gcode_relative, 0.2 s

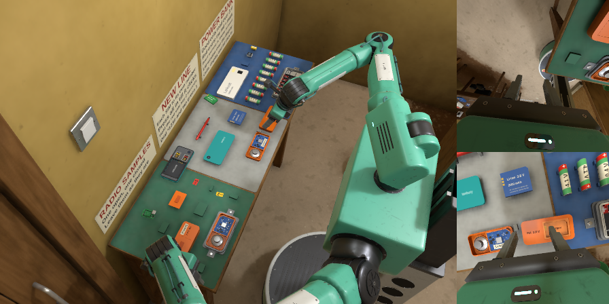R 462 -343 44, 38 -2 -93, -6 -100 0, 67. L 439 367 81, -38 4 -92, 0 -100 -4, 46. Base. Camera 232 625 1240, 22 -52 -82, -92 -39 0

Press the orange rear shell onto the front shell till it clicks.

T1 G91 G1 X2.8 Y-0.5 Z-14.0 A0.0 B0.0 C-0.5 S67.2
